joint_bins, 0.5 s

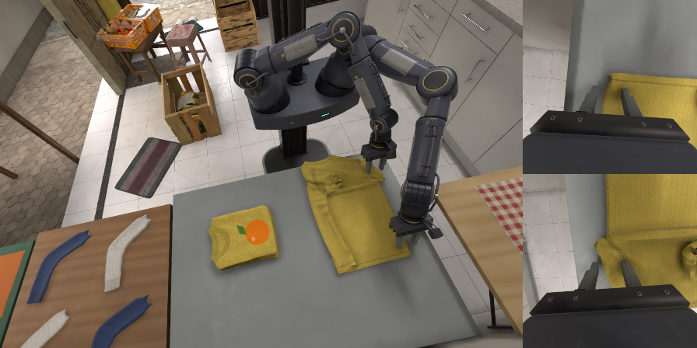R joints -73 88 -39 79 35 33 31, 420 189 30, 24 0 -97, 0 -100 0, 42. L joints 15 81 35 54 -80 46 39, 715 166 23, 38 0 -93, 1 -100 0, 42. Torso joints 573. Base. Camera 866 -241 911, -53 -1 -85, 20 97 -14

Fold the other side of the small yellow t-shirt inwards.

130 134 130 125 128 125 129 83 128 131 128 125 129 127 126 83 128 128 128 128
